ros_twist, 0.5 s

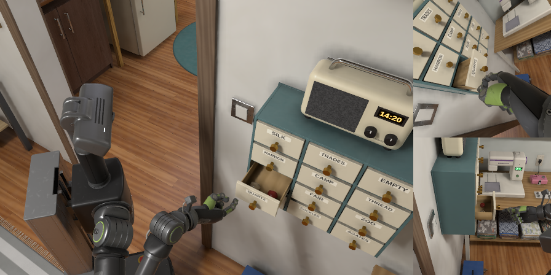R 391 -136 1215, 43 89 -14, 71 -43 -57, 0, tips 33 71 87, 30 104 107, 6 47 62, -12 43 57, -27 42 53. Camera 231 -681 2103, 15 65 -75, 98 -22 0

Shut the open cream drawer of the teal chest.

twist: {linear: {x: 0.005, y: 0.003, z: -0.002}, angular: {x: 0.01, y: 0.01, z: 0.00}}
gripper: {position: 0.000}
thumb: {thumb_x: 0.000, thumb_y: 0.000, thumb_z: 0.000}
index: {index_x: 0.000, index_y: 0.000, index_z: 0.000}
middle: {middle_x: 0.000, middle_y: 0.000, middle_z: 0.000}
ring: {ring_x: 0.000, ring_y: 0.000, ring_z: 0.000}
little: {little_x: 0.000, little_y: 0.000, little_z: 0.000}
